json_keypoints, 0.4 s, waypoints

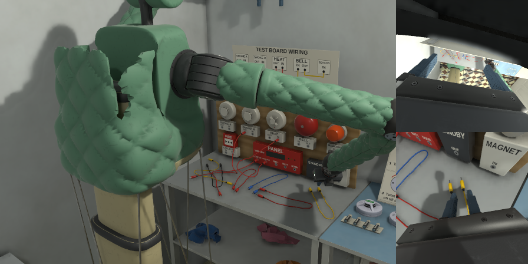R 686 -356 67, 52 43 -74, 63 -77 0, 24. L 882 34 812, 0 0 -100, 0 -100 0, 110. Camera -861 -1030 921, 70 63 -34, 65 -76 -6
{"right": {"points": [623.5, -406.6, 156.2, 671.8, -338.7, 67.2, 699.4, -372.5, 67.1]}, "left": {"points": [882.5, 33.7, 932.5, 882.3, -30.9, 812.3, 882.3, 99.1, 812.7]}}

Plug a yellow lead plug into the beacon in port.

{"right": {"points": [661.0, -381.0, 105.6, 707.4, -311.8, 16.5, 735.9, -344.8, 16.4]}, "left": {"points": [881.8, 33.6, 932.8, 881.7, -31.1, 812.7, 881.8, 98.9, 812.9]}}
